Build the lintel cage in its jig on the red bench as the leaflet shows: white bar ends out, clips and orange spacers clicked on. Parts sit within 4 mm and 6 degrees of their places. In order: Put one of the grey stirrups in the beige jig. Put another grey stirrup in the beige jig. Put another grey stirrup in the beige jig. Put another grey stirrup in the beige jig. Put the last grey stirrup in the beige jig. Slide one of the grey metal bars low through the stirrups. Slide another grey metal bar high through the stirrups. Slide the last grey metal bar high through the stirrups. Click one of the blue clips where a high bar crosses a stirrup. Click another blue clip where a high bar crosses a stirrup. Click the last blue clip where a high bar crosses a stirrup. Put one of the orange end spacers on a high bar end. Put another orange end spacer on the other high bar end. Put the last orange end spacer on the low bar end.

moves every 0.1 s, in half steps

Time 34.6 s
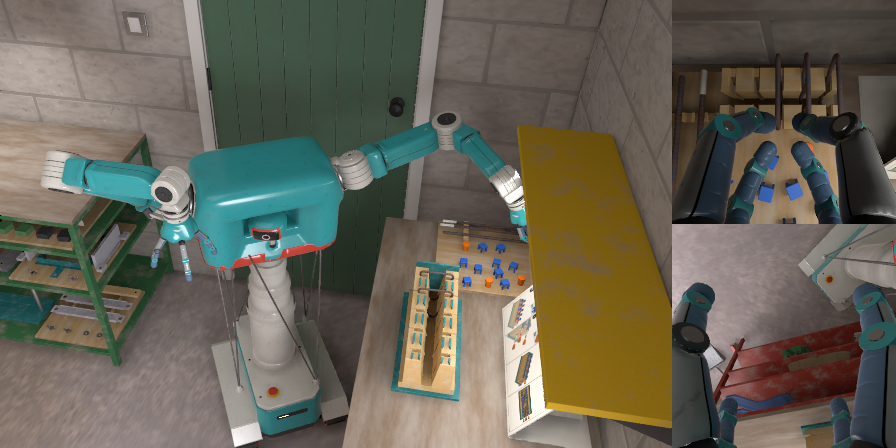C539 R408750527500600501594499533126t500427623i572500623m500572623r428500623e340704549 L650780587557581490544459420023t500518623i518500623m500482623r482500623e587734657

L532522504
L514514501
hold
L500500500
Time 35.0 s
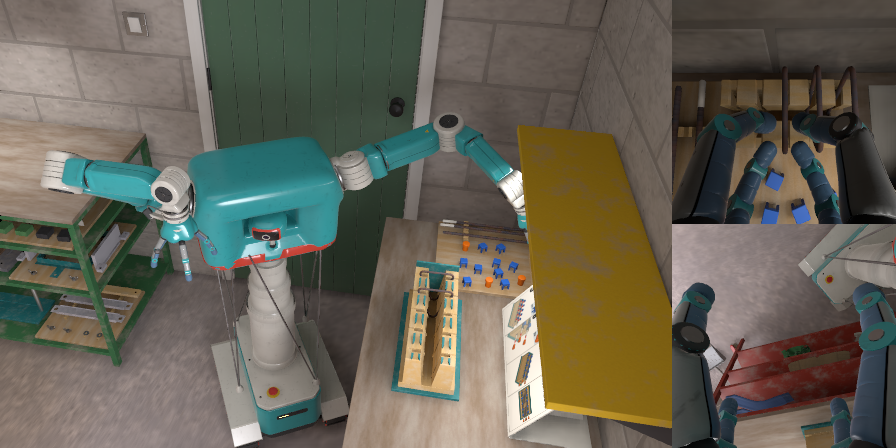C539 R408750527500600501594499533126t500427623i572500623m500572623r428500623e340704549 L654783587557581490544459420023t500518623i518500623m500482623r482500623e588734656

hold
hold
L506506499
L512516497
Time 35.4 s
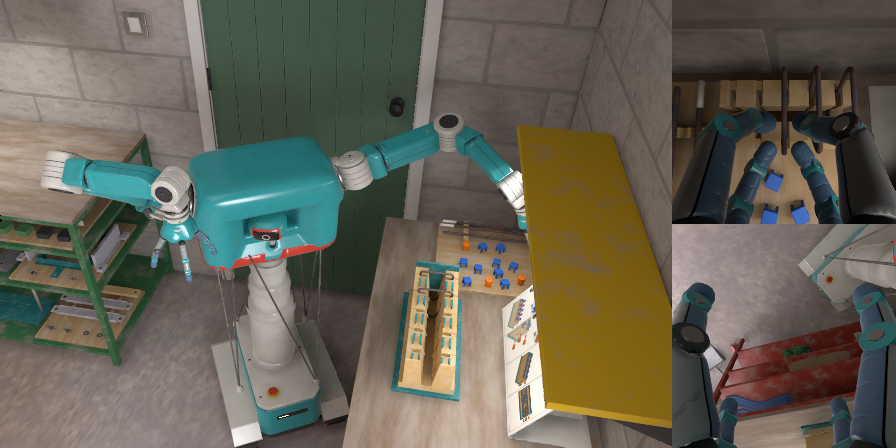C539 R408750527500600501594499533126t500427623i572500623m500572623r428500623e340704549 L655784587558581489543459420023t500518623i518500623m500482623r482500623e588734655

L520526498
L524532496498500499500t500496500i496500500m500505500r504500500
L522528497t500495500r505500500
L517520498t500495500i495500500m500506500r506500500
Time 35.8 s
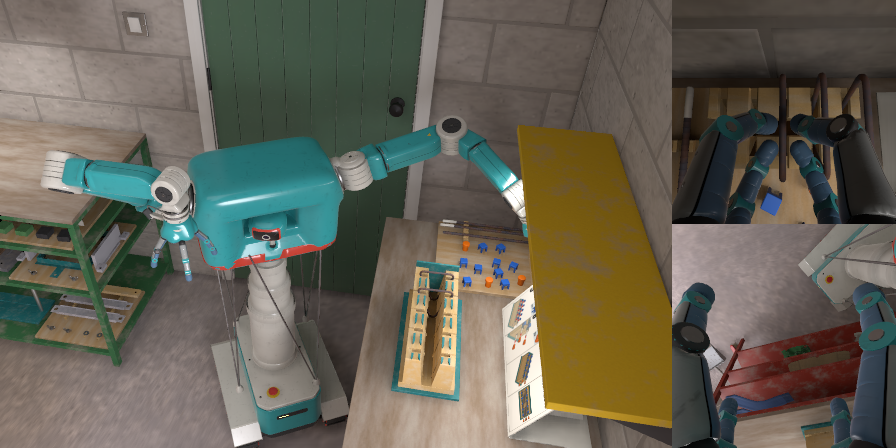C539 R408750527500600501594499533126t500427623i572500623m500572623r428500623e340704549 L660791586558581489543458420017t500515623i515500623m500485624r484500623e589734651

L507510501t500495500i495500500m500506500r506500500
Lt500495500i495500500m500506500r506500500
Lt500495500i495500500m500506499r506500499
Lt500500499i500500499m500507499r506500499
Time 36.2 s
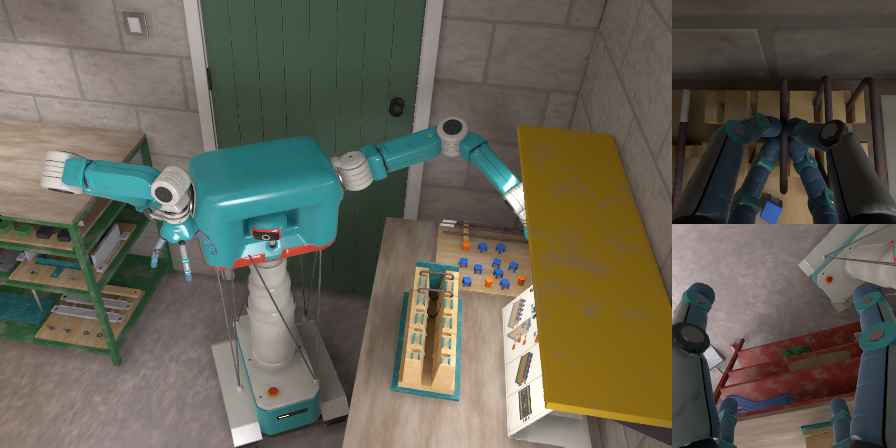C539 R408750527500600501594499533126t500427623i572500623m500572623r428500623e340704549 L661792586558581489543458420007t500511624i512500624m500491624r491500624e590735650

L500498500t500501499i500500499m500502499r506500499
Lt500495498i493500497m500505497r504500498
Lt500492497i491500496m500506496r505500496
Lt500494498i492500497m500505497r503500497
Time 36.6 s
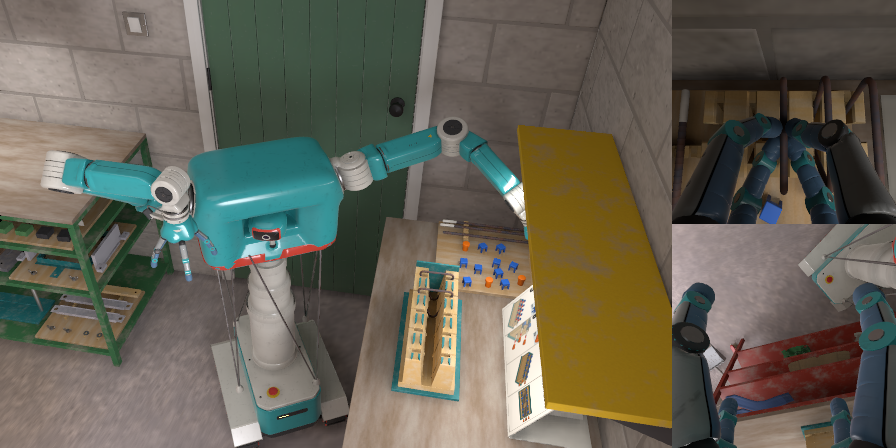C539 R408750527500600501594499533126t500427623i572500623m500572623r428500623e340704549 L661793586558581489543458420004t500510623i511500623m500493623r493500623e590735650

Lr504500498
hold
L499496502
L499492502
L496488502
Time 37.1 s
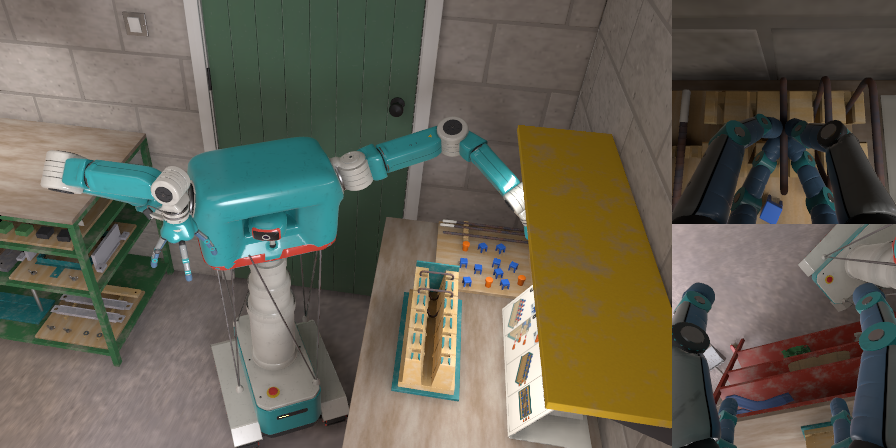C539 R408750527500600501594499533126t500427623i572500623m500572623r428500623e340704549 L661792586558581489543458420004t500510624i511500623m500493623r493500623e590735650

L493476502
L490464503
L486452505
L481444508
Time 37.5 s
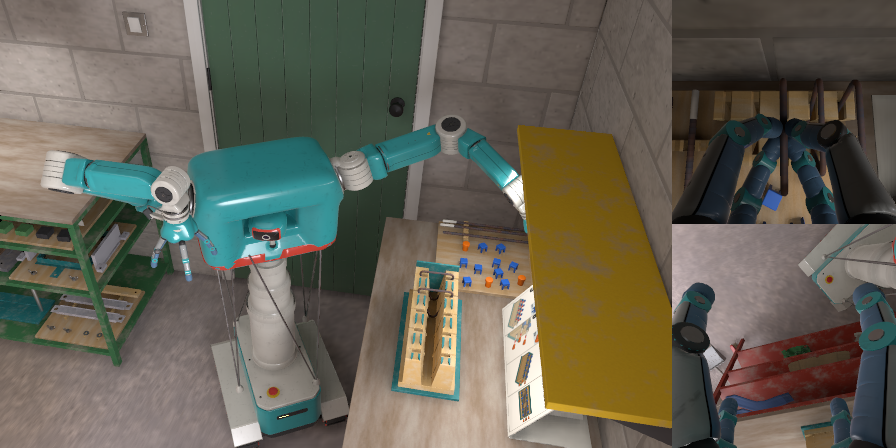C539 R408750527500600501594499533126t500427623i572500623m500572623r428500623e340704549 L659785586558581489543458420004t500510624i511500623m500493623r493500623e589734653

L477440510498500493500
L472444514494500485500i493501497m501505498r505501497
L466452514490500477500t500494498i493501497r505501497
L461458511486500472500t500494497i492501496m501505497r505501497
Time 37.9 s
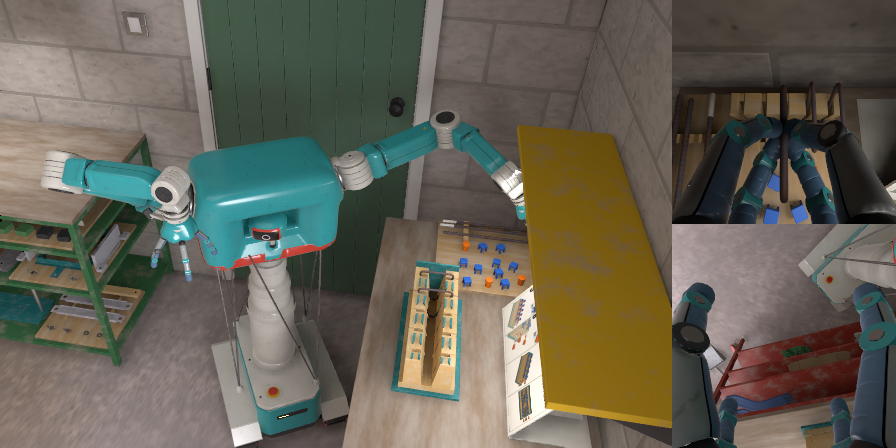C539 R408750527500600501594500533126t500427623i572500623m500572623r428500623e340704549 L653774588566574486538450422003t500510624i511500623m500494623r494500623e586734662

L452462503487500475500i492501496m501505497r504501497
L444464494491500483500i492501497m501504498r504501498e489510527
L435462483496500495500i492501497m501504498r504501498e499506504
L425458472499500507500i492501496m501504498r504501498e506498489
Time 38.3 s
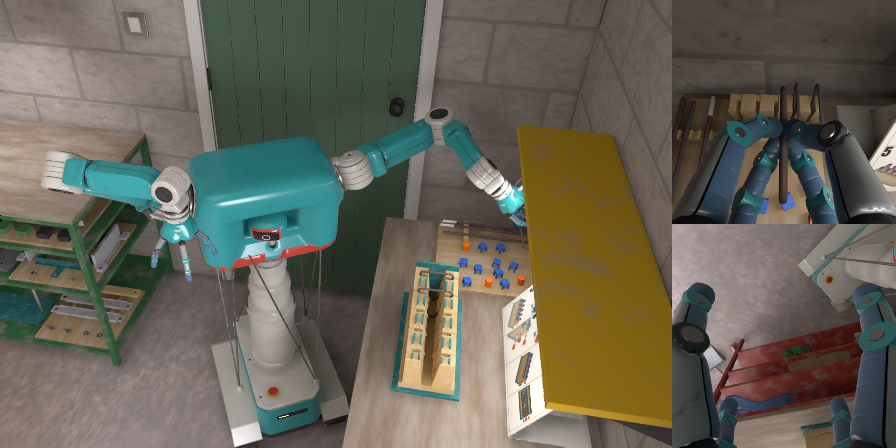C539 R408750527500600501594500533126t500427623i572500623m500572623r428500623e340704549 L641765587575563481531440426003t500510623i511500624m500494623r494500622e583736668

L417456463501500511500i492501496m501504498r504501498
L412454460503500512500i492502496m501504498r504501498
L412452457503500512500i492502496m501504498r504502498
L413452455503502512500i492502496m501504498r504502498
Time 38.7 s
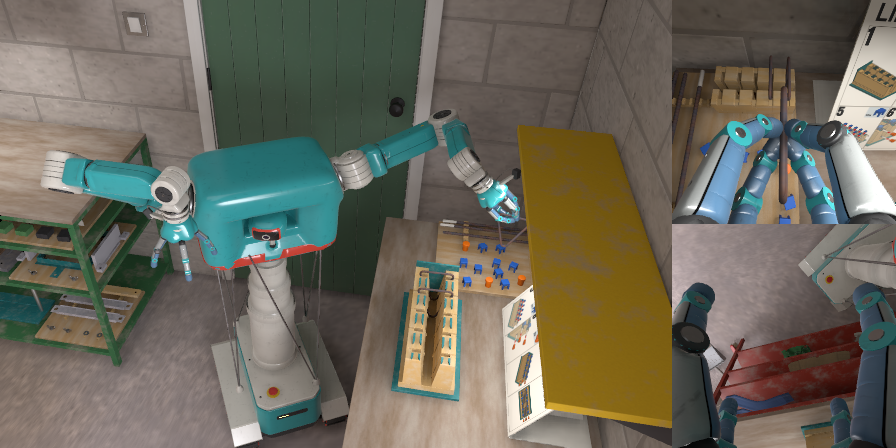C539 R408750527500600501594500533126t500427623i572500623m500572623r428500623e340704549 L621756578569570481536444425003t500510623i511500624m500494623r494500622e586732659

L412454454502502514500i492502496m501504498r504502498
L411458451502500514500i492502496m502504498r504502498
L414464448503500512500i492502496m502504498r504502498
L414472444503500510500i492502496m502504498r503502498e497464416
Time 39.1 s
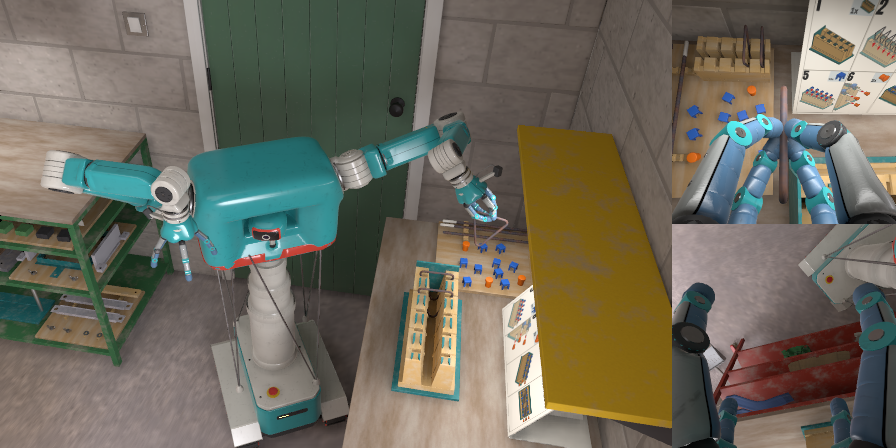C539 R408750527500600501594500533126t500427623i572500623m500572623r428500623e340704549 L602747567562576482541449424003t500510623i511500624m500494623r494500622e588726644

L418482436504500508500t500494497i492502496m502503498r503502498e490462411
L420492430504500508500i492502496m502503498r503502498e485466408
L426508425504500505500i491502496m502503499r503502499e481474407
L434518421503500502500i491502496m502503499r503502499
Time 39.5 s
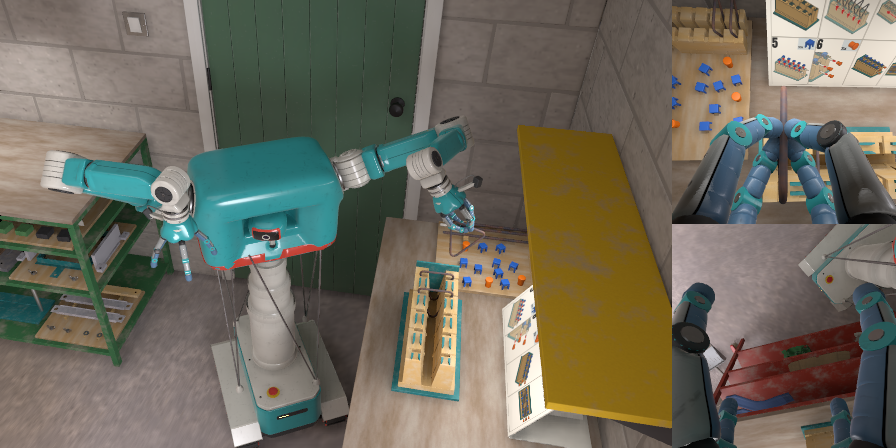C539 R408750527500600501594500533126t500427623i572500623m500572623r428500623e340704549 L584746552558580485543454423003t500510623i511500624m500493623r494500622e585719624

L440528418504500501500i491502496m502503499r503502499
L444534419504500501500i491502495m502504498r504502498e464488409
L450538424504502501500i491502495m502504498r504502498e458486420
L455538430503502500500i491502495m502503498r503502498e462498425
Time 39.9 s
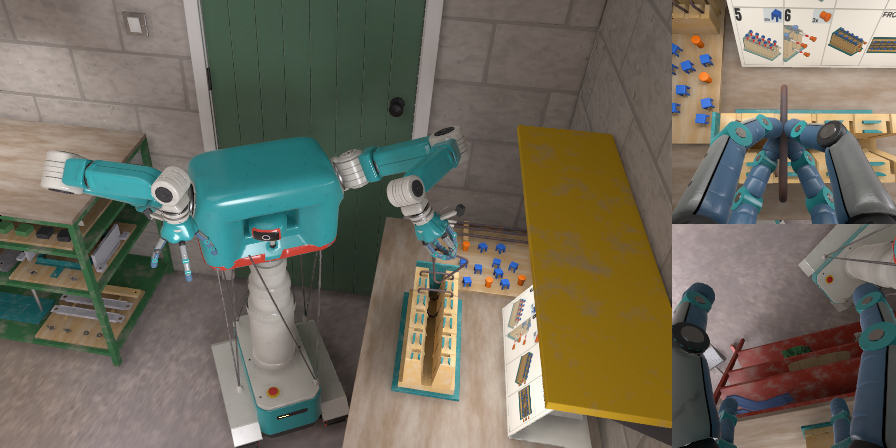C539 R408750527500600501594500533126t500427623i572500623m500572623r428500623e340704549 L572754534557581488543457421003t500510624i510500624m500493623r494500623e577716603

L466536443501500498500i492502496m502503498r503502498e471510437
L475536458501500498500i492502496m502503498r503502498e477512452
L482530474i491502496m502503499r503502499
L489522484i491502496m502503499r503502499
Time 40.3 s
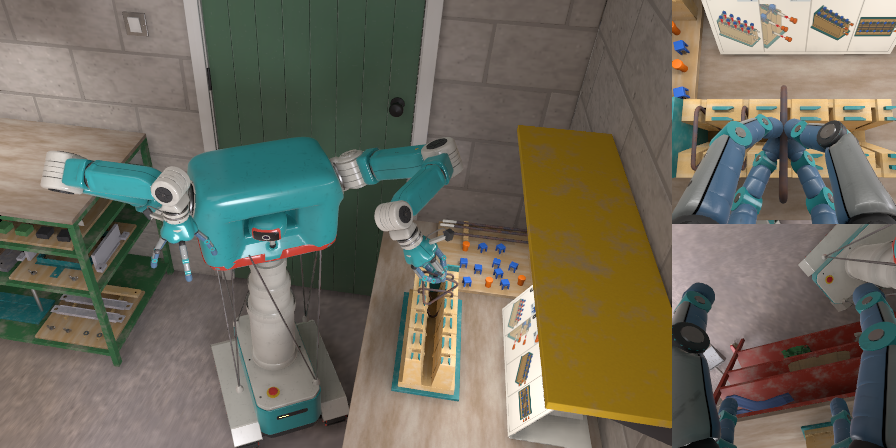C539 R408750527500600501594499533126t500427623i572500623m500572623r428500623e340704549 L566762524558581489543458420003t500510623i511500624m500493623r493500623e572718592

L495514494i491502496m502503499r503502499
L498508499i491502495m502503498r503502498
L499502502i491502495m502503498r503502498
Li491502495m502503498r503502498
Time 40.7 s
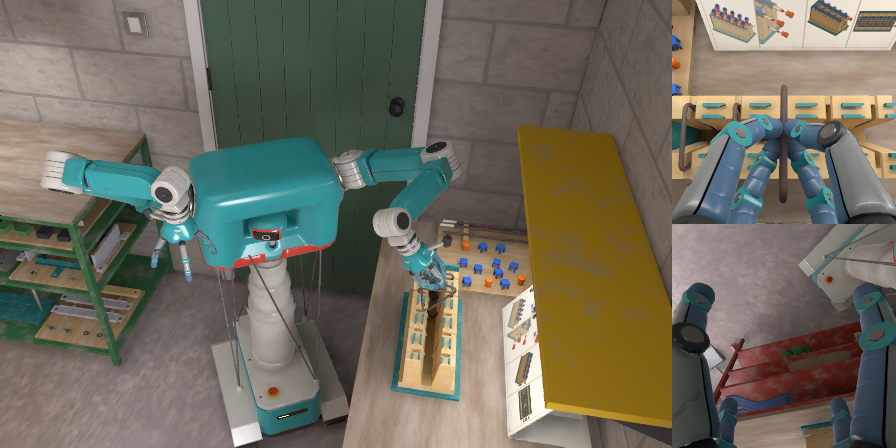C539 R408750527500600501594499533126t500427623i572500623m500572623r428500623e340704549 L565765523558581489543458420003t500510624i510500623m500493623r493500623e572720591

Li491502496m502503499r503502499
Li491502496m502503499r503502499
Li491502496m502503499r503502499
Li491502495m502503498r503502498
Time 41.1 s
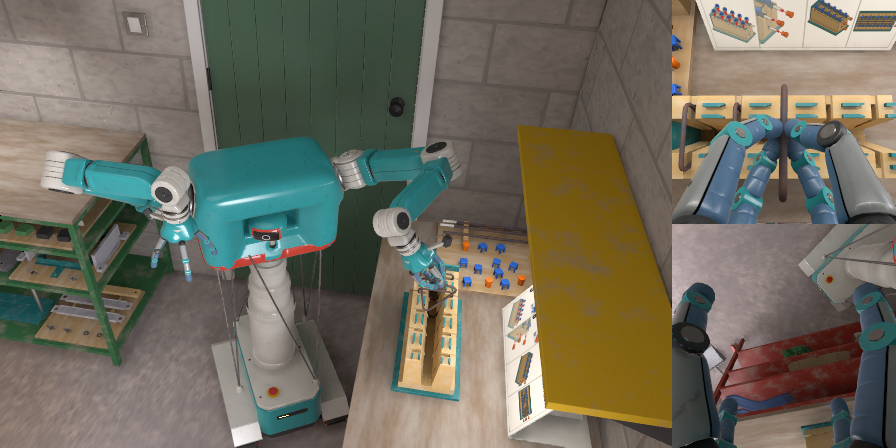C539 R408750527500600501594499533126t500427623i572500623m500572623r428500623e340704549 L565765523558581489543458420003t500510624i511500624m500493623r493500623e572720591

Li491502495m502503498r503502498
L500496503i491502495m502503498r503502498
Li491502496m502503499r503502499
Li491502496m502503499r503502499
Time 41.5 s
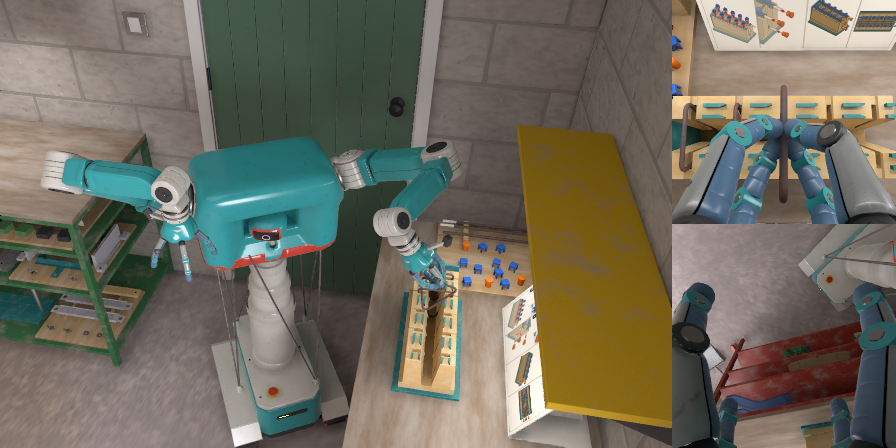C539 R408750527500600501594499533126t500427623i572500623m500572623r428500623e340704549 L565765523558581489543458420003t500510623i510500623m500493623r493500623e572720591

Li491502496m502503499r503502499
Li491502495m502503498r503502498
L499500502i491502495m502503498r503502498
L499508502i491502495m502503498r503502498
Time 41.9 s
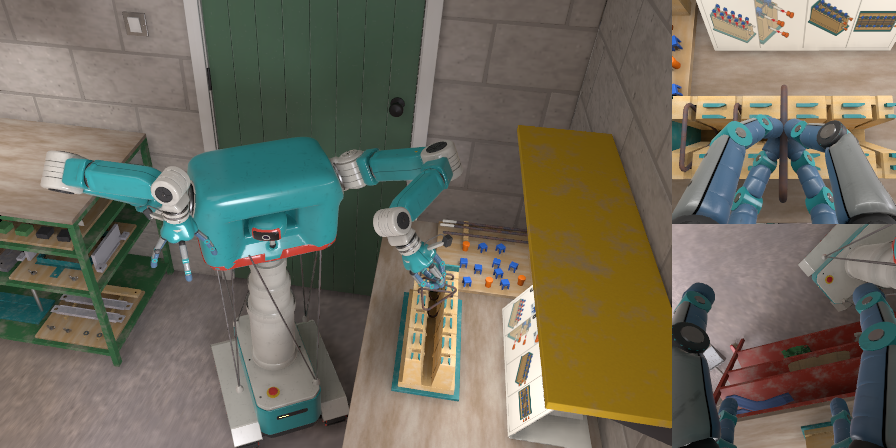C539 R408750527500600501594499533126t500427623i572500623m500572623r428500623e340704549 L565765523558581489543458420003t500510624i510500623m500493623r493500623e572720591

L499512502500498500500i491502496m502503499r503502499
L499512502i491502496m502503499r503502499
L500514500i491502496m502503499r503502499
L500520500500498500500i491502495m502503498r503502498
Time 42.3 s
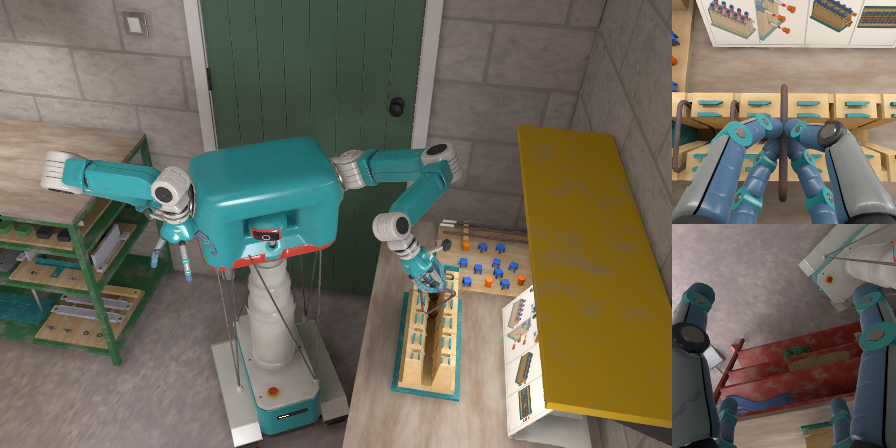C539 R408750527500600501594499533126t500427623i572500623m500572623r428500623e340704549 L565769523558581489544458421003t500510624i511500624m500493623r493500623e572721590

L499534502i491502495m502503498r503502498
L499550502i491502495m502503498r503502498
L500558503i491502496m502503499r503502499
L500558503i491502496m502503499r503502499
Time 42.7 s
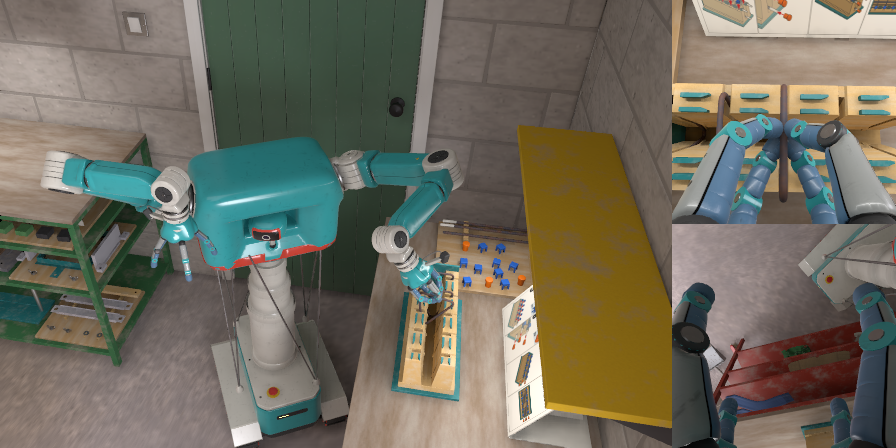C539 R408750527500600501594499533126t500427623i572500623m500572623r428500623e340704549 L565780523558581490545458421003t500510624i510500623m500493623r493500623e573726588

L499546502t500497498i496501498m501502499r502501499
L499530502t500499500i500500499m500500499r500500499
L500514500t500501500i501500500m500499500r499500500
L502502501t500503500i502500500m500498500r497500500
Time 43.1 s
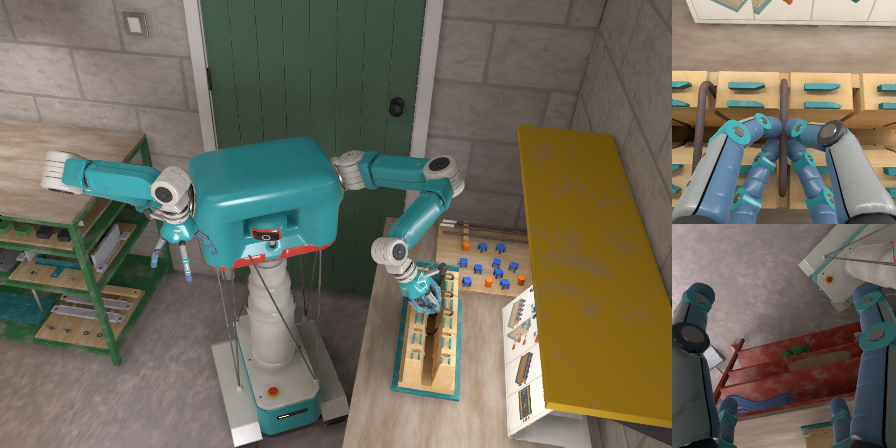C539 R408750527500600501594499533126t500427623i572500623m500572623r428500623e340704549 L565787523558581490544458421006t500511624i512500624m500492623r492500623e574729587

L506496502t500504500i503500500m500497500r496500500
L507494501t500507500i506500500m500492500r492500500
Lt500505500
Lt500502500i503500500
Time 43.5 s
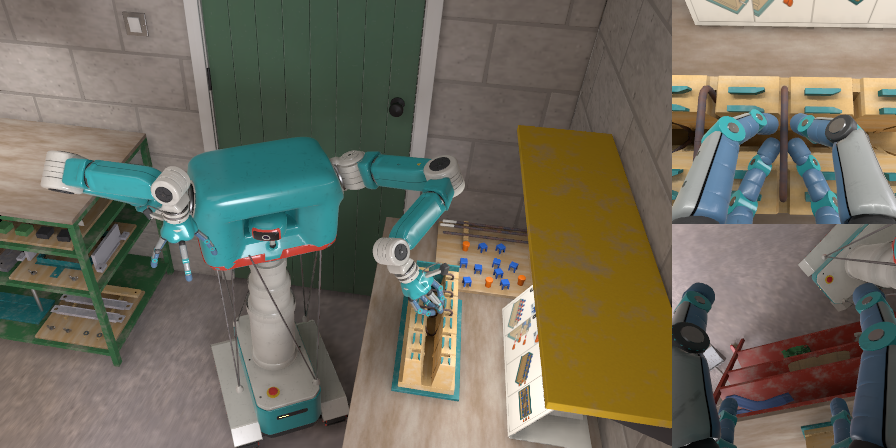C539 R408750527500600501594499533126t500427623i572500623m500572623r428500623e340704549 L566787522558581490545458421018t500517624i517500624m500486623r486500623e574729587

hold
Li499500500m500498500
Lm500498500r499500500
L496490502t500500499
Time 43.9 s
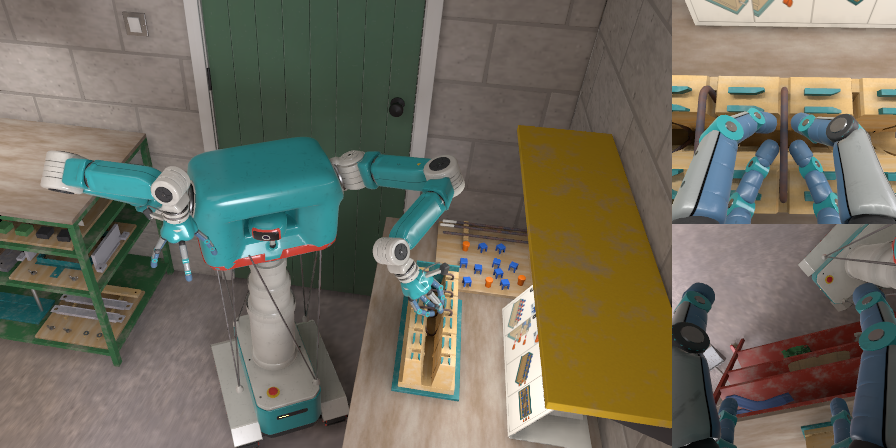C539 R408750527500600501594499533126t500427623i572500623m500572623r428500623e340704549 L566787522558581490545458421019t500517624i517500624m500485623r484500623e574729587

L493480502m500497500
L497466508i501500499r498500500
L506454515502500501500t500501500m500499500e502474520
L525454527i501500500r499500500
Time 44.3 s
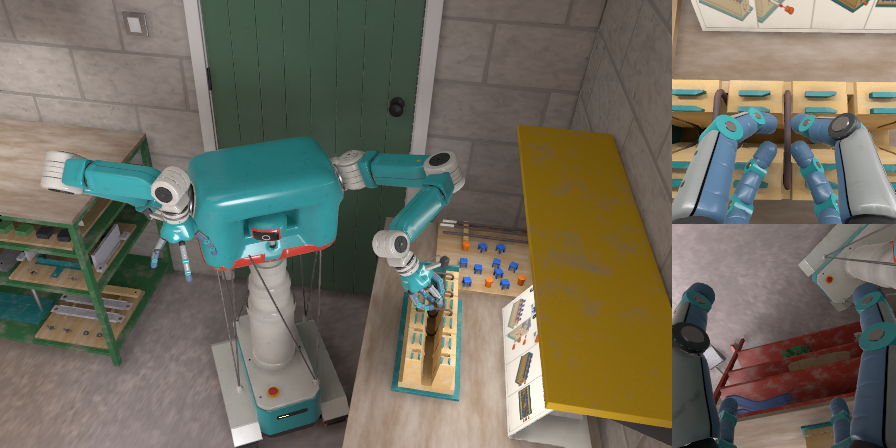C539 R408750527500600501594499533126t500427623i572500623m500572623r428500623e340704549 L566781524558581490545459421022t500517623i517500623m500482623r483500623e574726589

L552460540502500501500
L572468551
L586478556502500501500
L589490559
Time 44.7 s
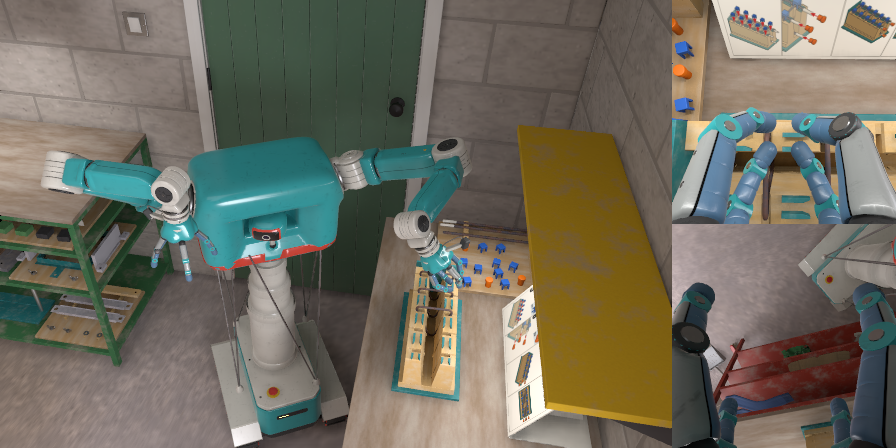C539 R408750527500600501594499533126t500427623i572500623m500572623r428500623e340704549 L581774534557582491545460420022t500518623i518500623m500482623r482500623e582724604

L592504561500500497500
L590512560498502496500
L590514560498502496500e522512580
L590514557498500496500
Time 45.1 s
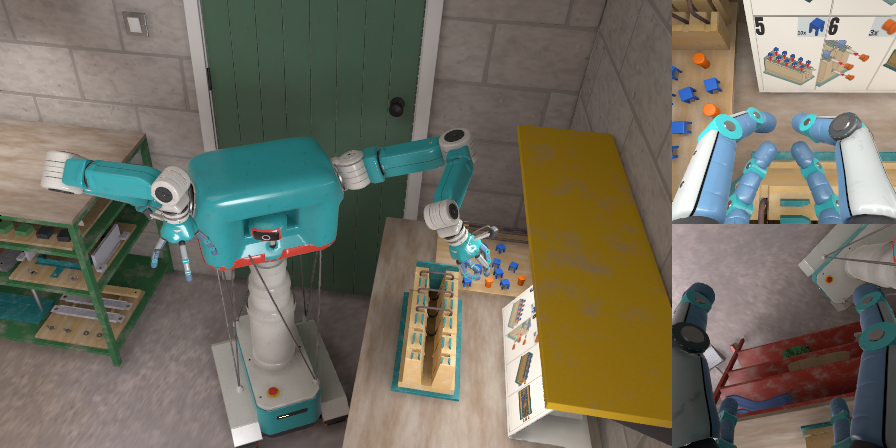C539 R408750527500600501594499533126t500427623i572500623m500572623r428500623e340704549 L601777547559580490543458420022t500518623i518500623m500482623r482500623e588727622

L588514556498500496500
L589514559498500496500
L590512560498500496500
L590508560497500498500
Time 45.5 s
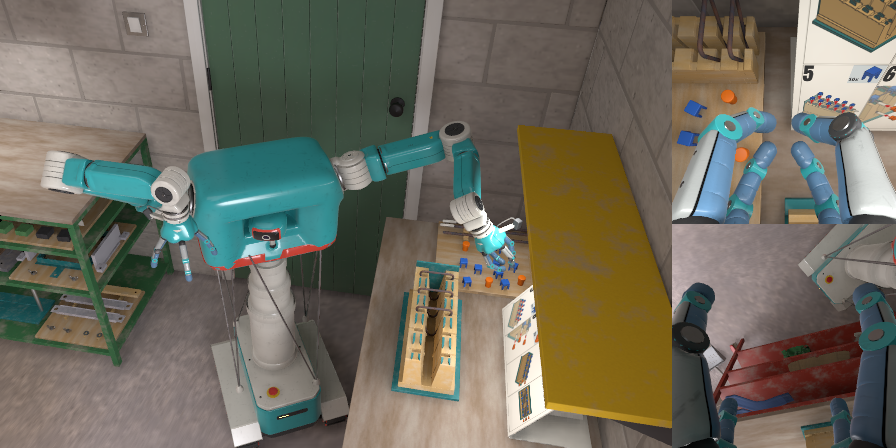C539 R408750527500600501594499533126t500427623i572500623m500572623r428500623e340704549 L621780560561579489542456421022t500518623i518500623m500482623r482500623e590731638

L587502560
L585492563500500503500
L582484564504500505500
L575488553502500504500
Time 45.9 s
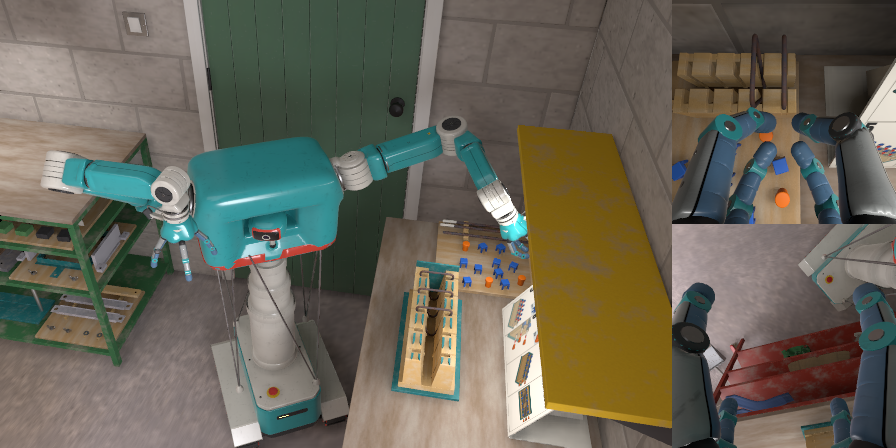C539 R408750527500600501594499533126t500427623i572500623m500572623r428500623e340704549 L641779573559580489543457421022t500518623i518500623m500482623r482500623e589733649

L563504536502500504500
L550516521
L531520506
L516514502
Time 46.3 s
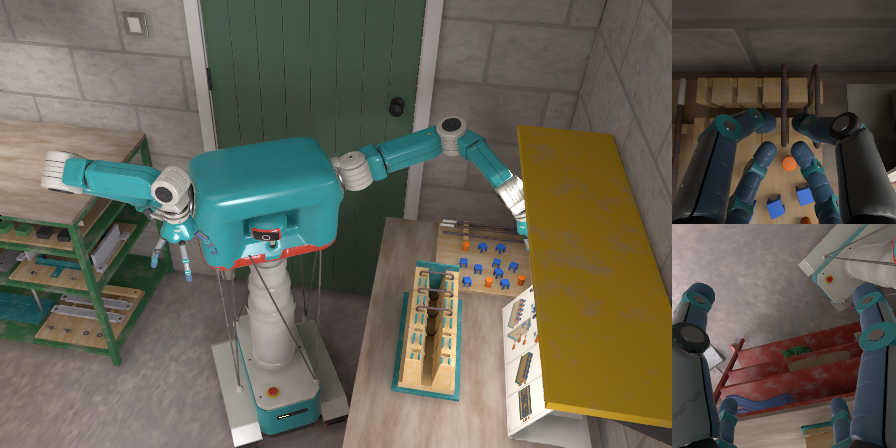C539 R408750527500600501594499533126t500427623i572500623m500572623r428500623e340704549 L652782578558581490544459420022t500518623i518500623m500482623r482500623e590734649

hold
L500500500
hold
hold
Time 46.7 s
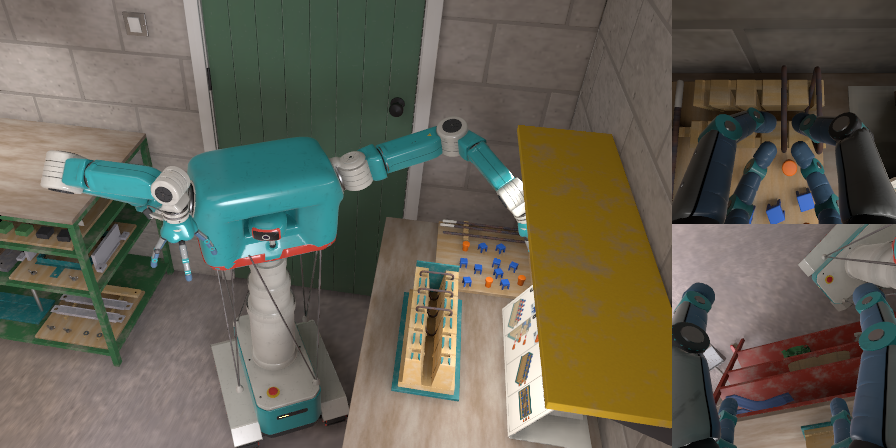C539 R408750527500600501594499533126t500427623i572500623m500572623r428500623e340704549 L653784578558581490544459420022t500518623i518500623m500482623r482500623e590734648

L499496502
L500498503
L507506501
L514516498
L521526496
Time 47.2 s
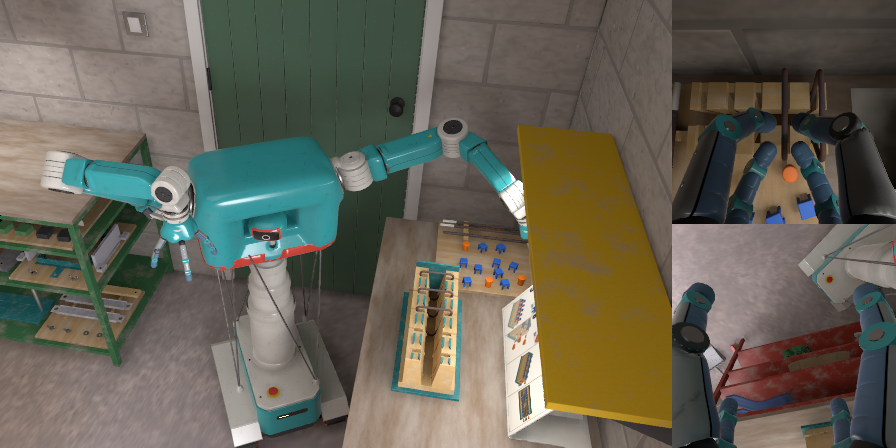C539 R408750527500600501594499533126t500427623i572500623m500572623r428500623e340704549 L655786578558581490544459420022t500518623i518500623m500482623r482500623e590734647

L525532497t500496500i495500500m500504500r504500500
L522528497t500495500m500505500r505500500
L517520498t500495500i494500500m500505500r505500500
L508508499t500495500i494500500m500505500r505500500
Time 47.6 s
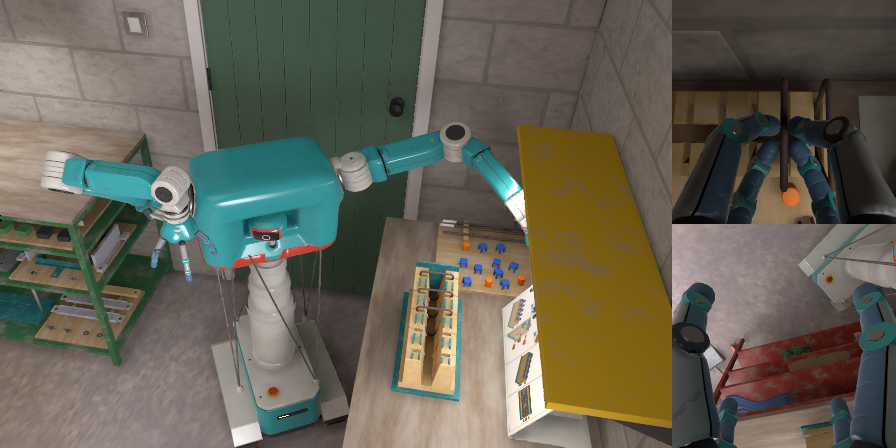C539 R408750527500600501594499533126t500427623i572500623m500572623r428500623e340704549 L659792577558581490544459420013t500513623i513500624m500486623r487500623e591735643

L502500501t500495500i494500500m500505500r505500500
Lt500497500m500505500r505500500
Lt500501500i499500499m500505500r506500500
L500500500500502500500m500506499r506500499
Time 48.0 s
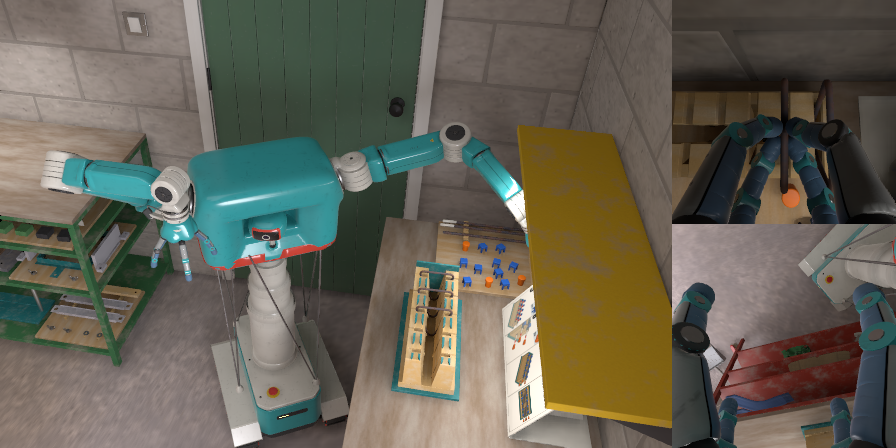C539 R408750527500600501594499533126t500427623i572500623m500572623r428500623e340704549 L659792577558581489543458420008t500512624i511500624m500491624r491500624e591736643

Lt500496498i494500497m500503498r504500498
Lt500492497i489500495m500506496r506500496
L499496502
hold
Lt500494497
Li491501496r506501496
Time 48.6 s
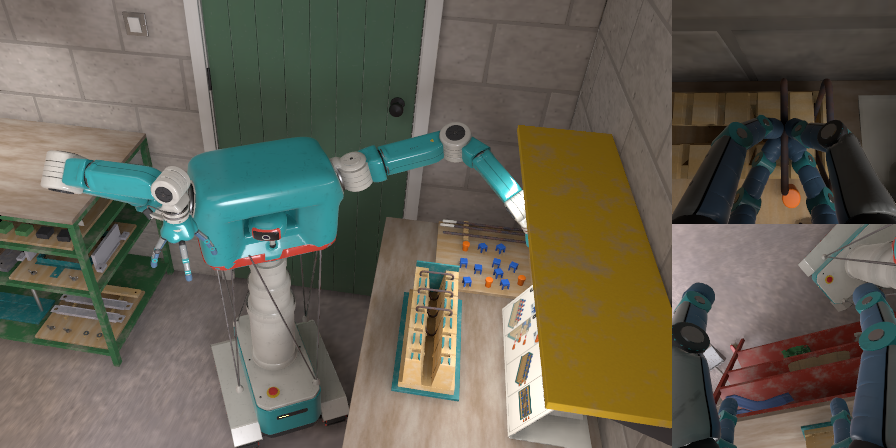C539 R408750527500600501594499533126t500427623i572500623m500572623r428500623e340704549 L659793577558581489543459420005t500511624i510500624m500492623r492500623e591736643

hold
L499494502
L499492502
L496482502
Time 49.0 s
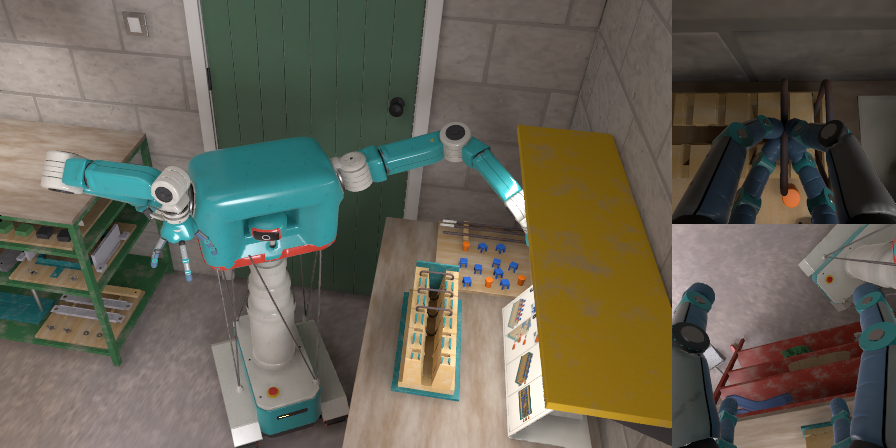C539 R408750527500600501594499533126t500427623i572500623m500572623r428500623e340704549 L659792577558581489543458420005t500510624i510500624m500492623r492500623e591735644

L492470504
L486458505i491501496m501505497r506501497
L484446505
L479440507500500497500i491501496m501505497r505501497
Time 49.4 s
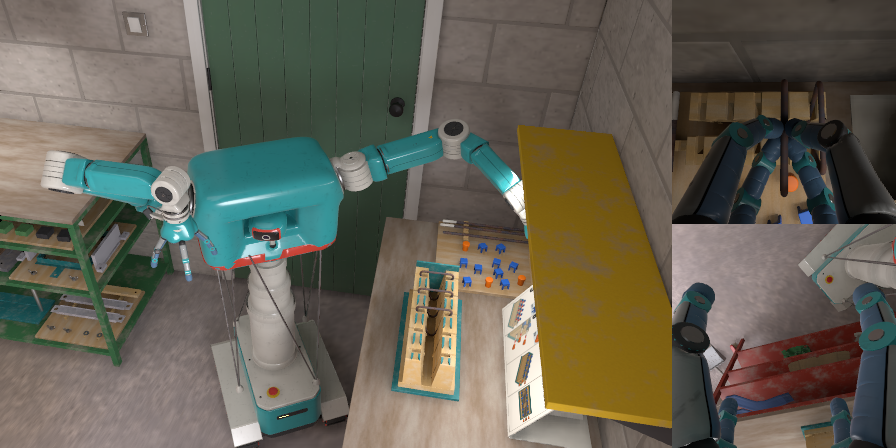C539 R408750527500600501594499533126t500427623i572500623m500572623r428500623e340704549 L657784577558581489543458420005t500510624i510500624m500492623r492500623e590734646

L475440509499500489500i491501496m501505498r506501497
L470446510497498478500i491501496m501505498r505501497
L465454509496498469500i491501496m501504498r505501498
L458462503498500470500i491502495m501503498r504501498
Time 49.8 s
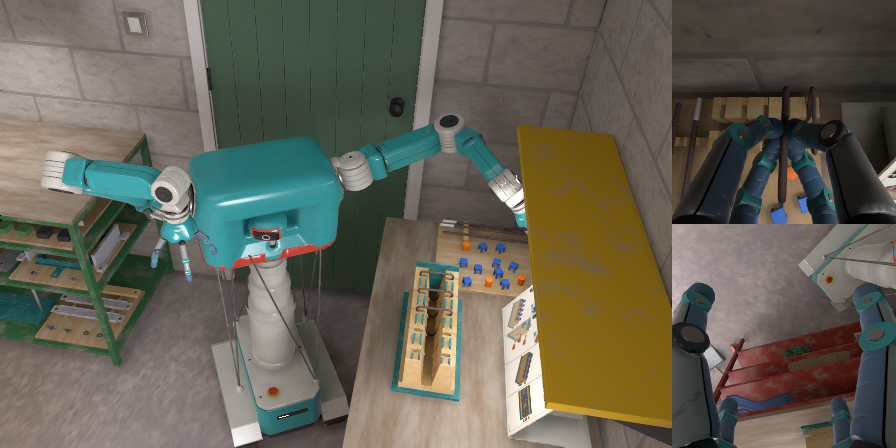C539 R408750527500600501594499533126t500427623i572500623m500572623r428500623e340704549 L651772579570570488536451421004t500510623i510500624m500493623r493500622e588733654

L449468491497500478500i491502495m501503498r504502498
L439470478499500489500i491502495m501503498r504502498
L430466466500500503500i491502495m501503498r504502498
L423464456501500511500i491502496m501503499r504502499
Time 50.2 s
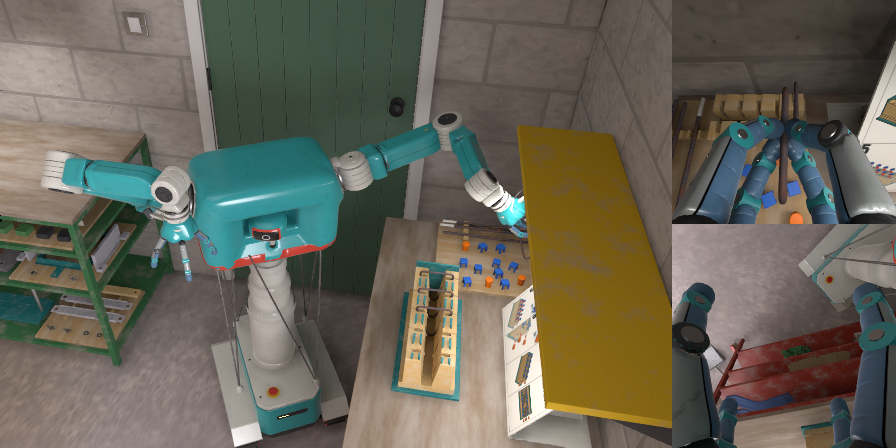C539 R408750527500600501594500533126t500427623i572500623m500572623r428500623e340704549 L637765575576564487531447421004t500510623i510500624m500493622r493500622e588732654

L416464448503500512500i491502496m501503499r503502499e506482449
L413464445502500514500i491502496m502503499r504502498e504476440
L413460445500500513500i491502495m502503498r504502498e501474437
L412462444502500514500i491502495m502503498r503502498e497474432
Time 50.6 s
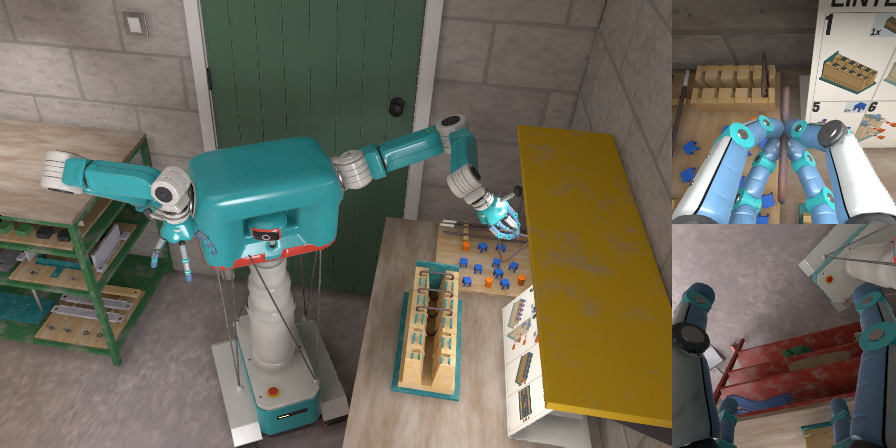C539 R408750527500600501594499533126t500427623i572500623m500572623r428500623e340704549 L618757563569571488536451421004t500510623i510500624m500493623r493500623e589728641

L412464444502500514500i491502495m502503498r503502498e491470427
L411466441501500511500t500494497i491502496m502503499r503502498
L414470441501500511500i491502496m502503499r503502498
L418478436501500511500i491502496m502503499r503502499
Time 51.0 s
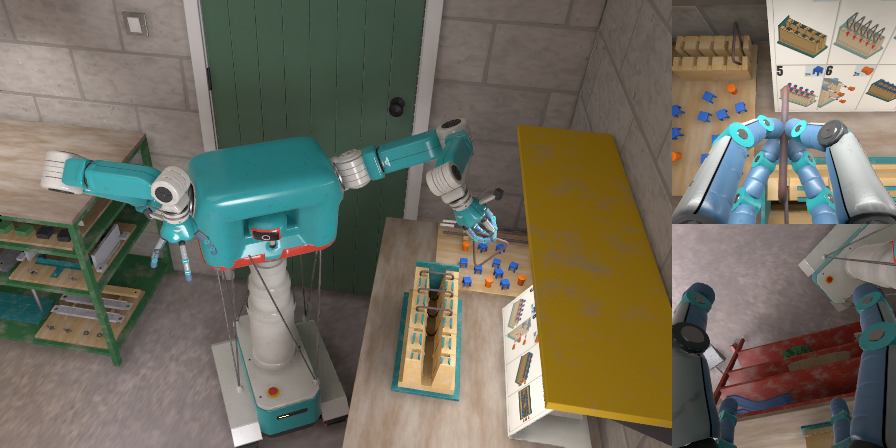C539 R408750527500600501594499533126t500427623i572500623m500572623r428500623e340704549 L599751550562577489541456420004t500510623i510500624m500493623r493500623e586721624

L420486430501500508500i490502495m502503498r503502498
L422496427499500507500i490502495m502503498r503502498
L426504422i490502495m502503498r503502498
L430512420500500503500i490502495m502502499r503502499e455490412
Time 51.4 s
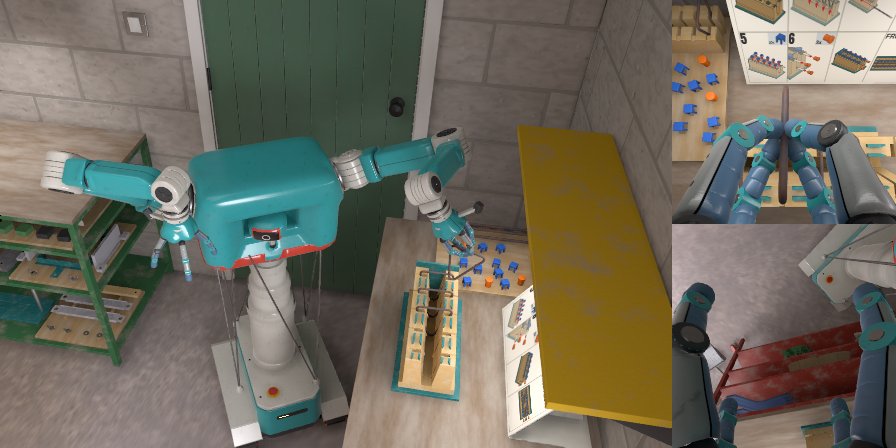C539 R408750527500600501594500533126t500427623i572500623m500572623r428500623e340704549 L582750533558581489543458420004t500510623i510500624m500493622r493500622e579718605

L432520417i490502495m502502499r503502499
L440524421i490502495m502502499r503502499
L448530427i490503495m502502499r503502498
L455530437t500493497i490503495m502502499r503502498
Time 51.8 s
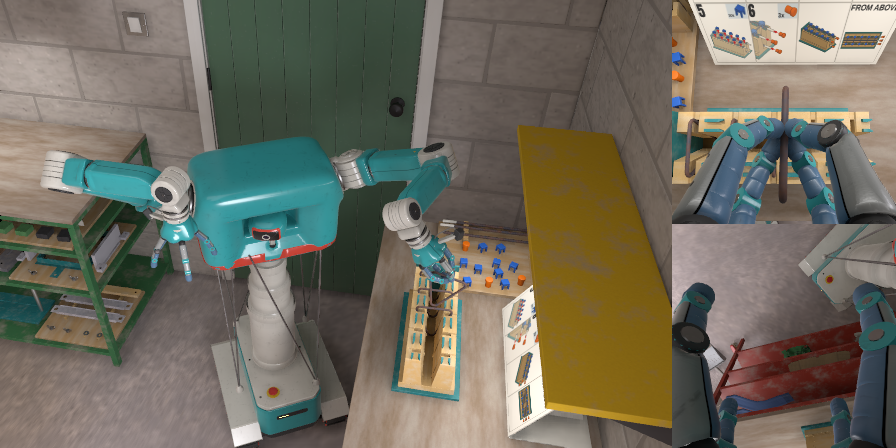C539 R408750527500600501594500533126t500427623i572500623m500572623r428500623e340704549 L568756515557581490544459420005t500510623i510500624m500492623r493500623e568719586

L462530451i490503495m502502499r503502498
L474528465i490503495m502503499r503502499
L486524479i490502495m502503499r503502499
L492516491i490502495m502503499r503502499
